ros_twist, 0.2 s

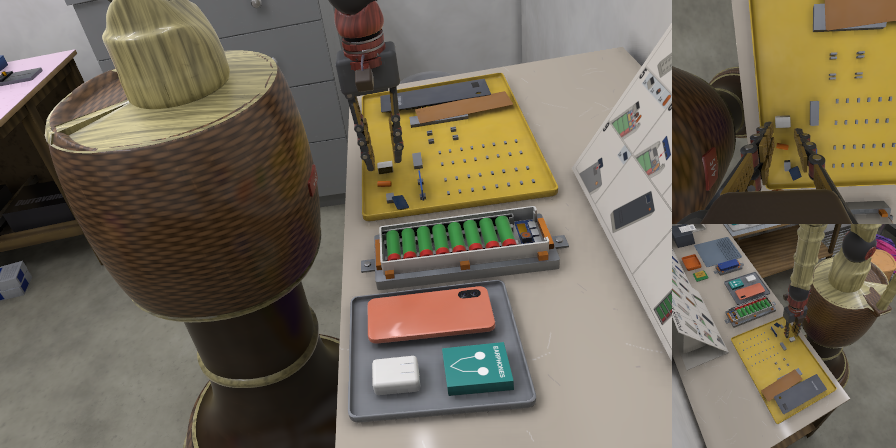R 316 58 811, 1 0 -100, 100 8 1, 33. Camera 435 -822 1314, -20 79 -58, 98 11 -19

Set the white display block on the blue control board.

twist: {linear: {x: -0.002, y: -0.001, z: 0.002}, angular: {x: 0.00, y: 0.02, z: 0.04}}
gripper: {position: 0.033}
